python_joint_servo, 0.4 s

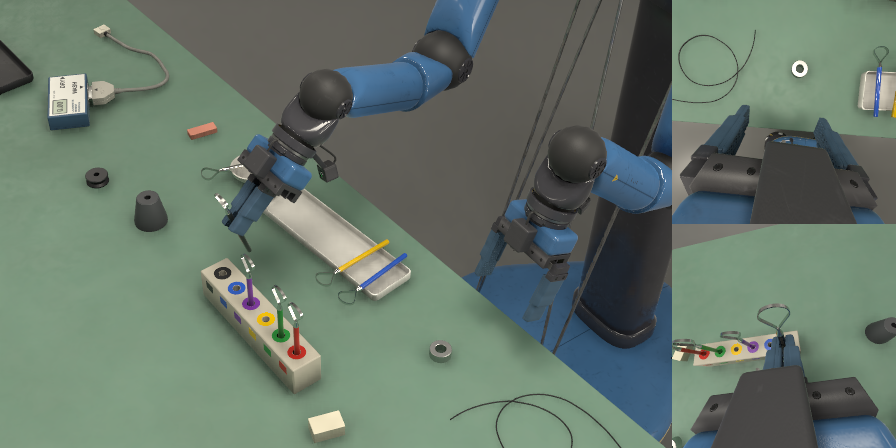R joints -18 30 86 -11 -70 13, 734 -44 137, 73 5 -68, 8 -100 1, 7. L joints 6 0 132 3 -109 -5, 464 248 97, 39 0 -92, 0 -100 0, 94. Torso joints 635. Camera 1256 1006 1227, -40 -61 -68, -83 55 0
right.servo_j([-0.317, 0.528, 1.495, -0.194, -1.226, 0.225])
right.gripper.move(0.007)
left.servo_j([0.109, 0.002, 2.304, 0.044, -1.905, -0.084])
left.gripper.move(0.094)
torso.move(0.635)

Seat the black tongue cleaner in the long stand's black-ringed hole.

right.servo_j([-0.323, 0.460, 1.433, -0.315, -0.842, 0.340])
right.gripper.move(0.000)
